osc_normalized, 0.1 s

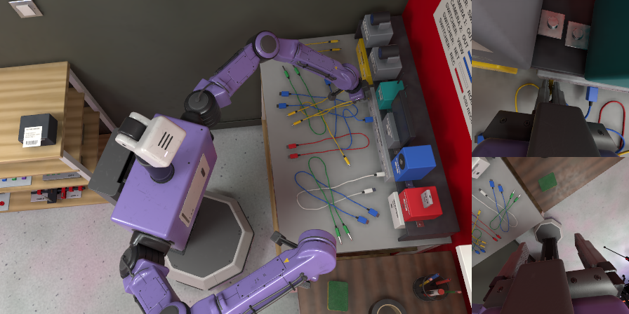R 489 -115 437, 0 0 -100, 0 -100 0, 94. L 562 626 38, 47 20 -86, 39 -92 0, 10. Base. Camera 423 -266 1528, -17 32 -93, 95 31 -7

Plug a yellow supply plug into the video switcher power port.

[0.000, 0.000, 0.000, 0.000, 0.000, 0.000, -1.00, 0.000, 0.000, 0.000, 0.000, 0.000, 0.000, 0.56, 0.000, 0.000, 0.000]
